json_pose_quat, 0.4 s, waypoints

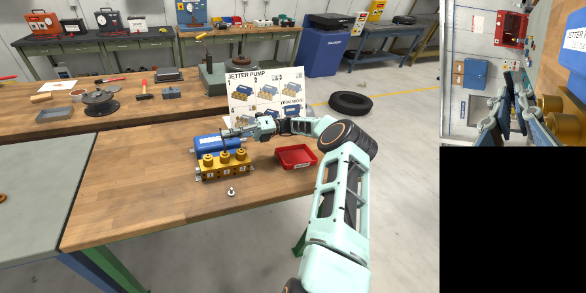R 593 89 1035, -21 98 0, 39 9 -92, 8. Base. Camera 5 132 1486, 76 -2 -65, -3 -100 0
{"arm": {"position": [0.593, 0.089, 1.035], "rotation": [0.704, -0.673, -0.217, -0.069], "gripper": 0.008}, "base": [0.000, 0.000, 0.000]}

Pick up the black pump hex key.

{"arm": {"position": [0.604, 0.091, 1.019], "rotation": [0.706, -0.698, -0.120, 0.036], "gripper": 0.000}}
